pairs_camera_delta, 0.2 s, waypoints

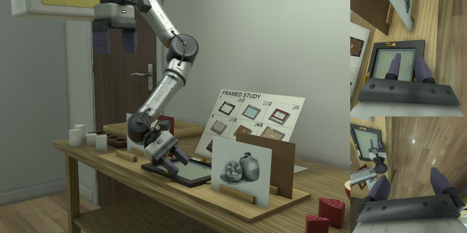R -142 -165 948, 3 99 17, -49 16 -85, 94. L 13 145 1163, 73 64 -25, -67 58 -46, 36. Base. Camera 1140, 0 -99 -16

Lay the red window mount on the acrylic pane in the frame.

L: position x=+0 y=-6 z=-1 | base forward=+0 left=+0 turn_left=+0.0
